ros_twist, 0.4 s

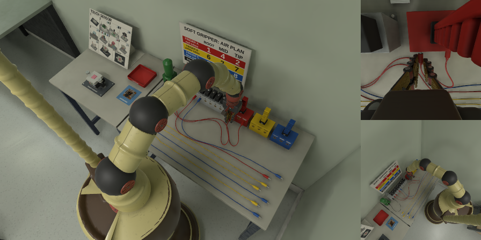R 687 142 900, 0 0 -100, 33 -94 0, 12. Base. Camera 109 -364 2135, 24 47 -85, 81 -57 -9

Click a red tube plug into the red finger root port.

twist: {linear: {x: 0.036, y: 0.012, z: 0.005}, angular: {x: 0.02, y: -0.01, z: 0.00}}
gripper: {position: 0.000}
cmd_vel: {linear: {x: 0.000, y: 0.000}, angular: {z: 0.000}}
